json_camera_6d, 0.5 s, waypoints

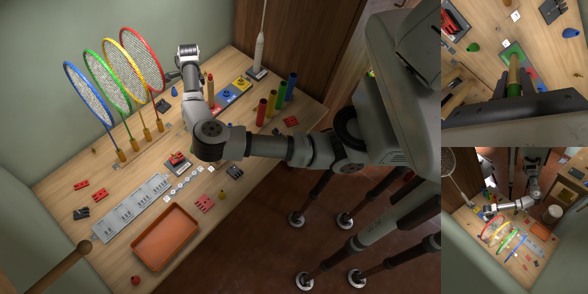R -104 -183 1214, -1 52 86, -40 -78 47, 23. Base. Camera 1092, 0 -52 -85
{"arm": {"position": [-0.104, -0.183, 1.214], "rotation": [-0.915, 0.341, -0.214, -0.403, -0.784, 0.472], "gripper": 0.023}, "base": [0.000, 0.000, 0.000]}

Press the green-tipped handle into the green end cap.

{"arm": {"position": [-0.105, -0.167, 1.239], "rotation": [-0.916, 0.343, -0.209, -0.401, -0.781, 0.478], "gripper": 0.013}, "base": [0.000, 0.000, 0.000]}
